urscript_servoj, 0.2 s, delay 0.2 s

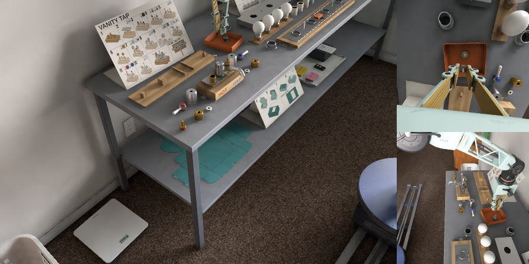R joints -10 65 53 0 62 -80, 1061 173 895, 0 0 -100, -100 0 0, 23. Torso joints 152. Base. Camera -37 1519 1842, 50 -52 -69, -75 -66 -5
servoj([-0.1661, 1.1356, 0.9200, -0.0002, 1.0846, -1.4014])
rq_move(221)
set_torso([0.152])
set_base([0.000, 0.000, 0.0000])

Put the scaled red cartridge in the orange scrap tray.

servoj([-0.1660, 1.1787, 0.9266, 0.0001, 1.0358, -1.4016])
rq_move(229)
set_base([0.000, 0.000, 0.0004])
